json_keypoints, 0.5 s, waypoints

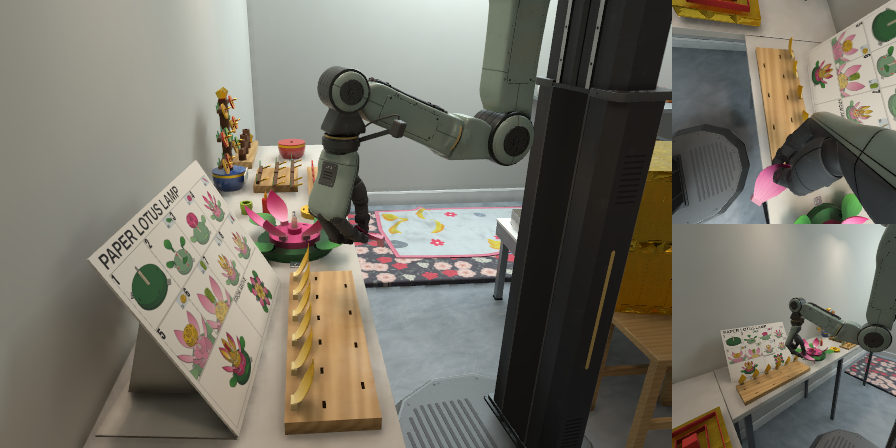R 364 49 147, -44 -36 -82, 66 49 -57, 0, tips 19 47 149, 31 63 150, 8 63 150, -14 52 68. Base. Camera 572 877 517, -18 -91 -38, -98 20 0
{"arm": {"points": [417.2, 91.8, 245.4, 357.5, 44.0, 152.4, 370.7, 53.8, 141.0], "thumb": [19.4, 47.1, 148.7], "index": [30.9, 62.6, 150.0], "middle": [7.8, 62.9, 149.8], "ring": [-13.9, 51.7, 67.7]}, "base": [0.0, 0.0, 0.000]}

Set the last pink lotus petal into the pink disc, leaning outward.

{"arm": {"points": [425.3, -73.7, 253.9, 351.8, -65.5, 158.9, 367.8, -71.1, 148.2], "thumb": [20.4, 54.5, 146.6], "index": [30.0, 58.4, 148.7], "middle": [8.2, 59.5, 147.8], "ring": [-13.9, 50.9, 68.2]}, "base": [-0.1, 0.0, 0.000]}
